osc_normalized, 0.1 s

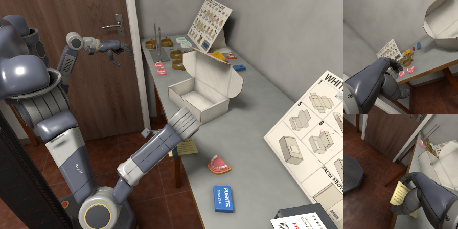R 402 -290 13, 0 0 -100, 36 93 0, 69, tips 15 6 124, 24 90 125, 6 90 125, -10 41 57, -22 41 52. L 465 253 134, 47 -4 -88, -88 8 -47, 60, tips 15 -10 124, 24 -84 125, 6 -85 125, -10 -40 66, -21 -39 59. Base. Camera 123 -757 598, 40 67 -62, 84 -54 -3

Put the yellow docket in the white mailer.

[0.002, 0.000, 0.073, 0.000, 0.000, 0.000, -0.13, 0.000, 0.000, 0.000, 0.000, 0.000, 0.000, 0.000, 0.000, 0.000, 0.000, 0.000, 0.000, -0.002, 0.006, -0.005, 0.000, 0.000, 0.000, 0.000, 0.000, 0.000, -0.25, 0.000, 0.000, 0.000, 0.000, 0.000, 0.000, 0.000, 0.000, 0.000, 0.000, 0.000, 0.000, 0.000, 0.000, 0.000, 0.000, 0.000, 0.000]
